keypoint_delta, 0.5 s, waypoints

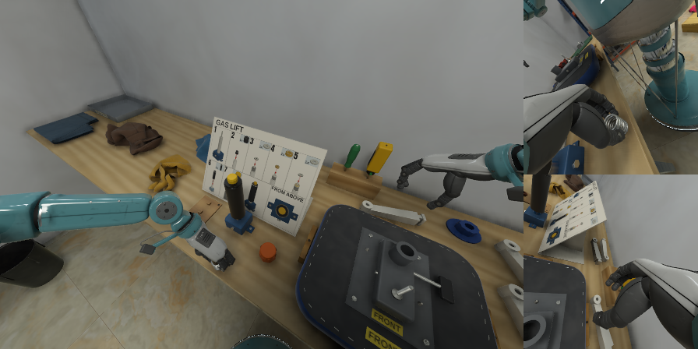R 379 326 274, 0 100 0, -38 0 92, 54, tips 15 12 124, 24 81 126, 7 82 125. L -128 528 189, 1 100 0, -93 1 36, 25, tips 16 -25 124, 24 -66 125, 6 -66 125. Base. Camera 1338, 0 69 72, 100 0 0

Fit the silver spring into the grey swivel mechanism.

R500501500498500504502500496t500500500i500500500m500500500 L563389506513500478488500523t500484496i499509498m500507497 B499500499
